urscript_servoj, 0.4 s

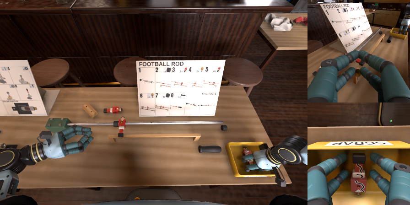R joints 35 93 -87 113 67 -42 -60, 260 -434 27, 0 0 -100, -1 100 0, 40, tips 19 -28 131, 19 28 131, -19 29 131, -19 -29 131. L joints -38 20 29 118 106 -73 3, 336 248 185, 51 -82 -27, -85 -52 0, 0, tips 19 5 131, 19 -6 131, -19 -13 131, -19 10 131. Torso joints 821. Base. Head 0 54. Camera 124 -1 691, 58 0 -81, 0 -100 0
servoj([0.6117, 1.6314, -1.5187, 1.9795, 1.1642, -0.7344, -1.0495]) # right
rq_move(163) # right
set_thumb([0.019, -0.028, 0.131]) # right
set_index([0.019, 0.028, 0.131]) # right
set_middle([-0.019, 0.029, 0.131]) # right
set_ring([-0.019, -0.029, 0.131]) # right
servoj([-0.6662, 0.3447, 0.4991, 2.0538, 1.8546, -1.2674, 0.0584]) # left
rq_move(255) # left
set_thumb([0.019, 0.005, 0.131]) # left
set_index([0.019, -0.006, 0.131]) # left
set_middle([-0.019, -0.013, 0.131]) # left
set_ring([-0.019, 0.010, 0.131]) # left
set_torso([0.821])
set_base([0.000, 0.000, 0.0000])
set_head([-0.0015, 0.9509])

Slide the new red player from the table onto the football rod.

servoj([0.6763, 1.8133, -1.4124, 2.1771, 1.2876, -0.8741, -1.0475]) # right
set_ring([-0.019, -0.028, 0.131]) # right
set_thumb([0.019, -0.003, 0.128]) # left
set_index([0.019, 0.006, 0.126]) # left
set_middle([-0.019, -0.002, 0.127]) # left
set_ring([-0.019, -0.002, 0.126]) # left
set_head([0.0000, 0.9488])
